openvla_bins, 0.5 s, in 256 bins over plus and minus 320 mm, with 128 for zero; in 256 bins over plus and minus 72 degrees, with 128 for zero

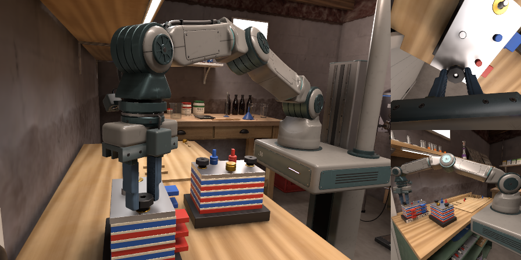R -83 106 394, -4 98 17, 60 -12 79, 32. Base. Camera 1180, 4 -98 -17

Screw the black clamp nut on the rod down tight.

128 125 127 127 130 128 109 128 128 128
